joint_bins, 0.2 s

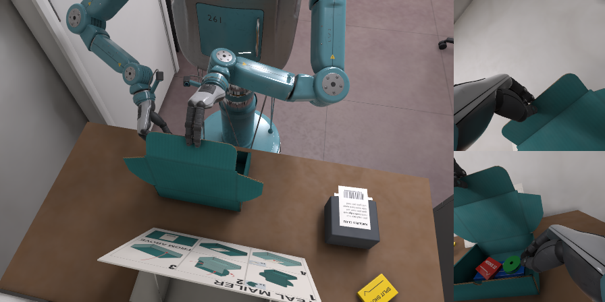R joints 32 53 -60 122 -1 -36 123, 470 -111 95, 25 78 -57, 95 -30 1, 0, tips 15 41 124, 21 51 126, 4 50 125. L joints 63 16 -77 113 -33 -89 77, 561 10 277, 83 0 -55, -55 -1 -83, 0, tips 15 -43 123, 23 -55 126, 3 -56 125. Torso joints 309. Base. Camera 934 186 878, -51 -14 -85, -22 98 -3

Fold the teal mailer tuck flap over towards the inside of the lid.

127 128 128 128 127 128 128 0 128 128 128 128 128 128 128 128 128 122 130 112 121 99 129 146 0 128 129 129 128 129 127 129 129 127 128 128 128 128
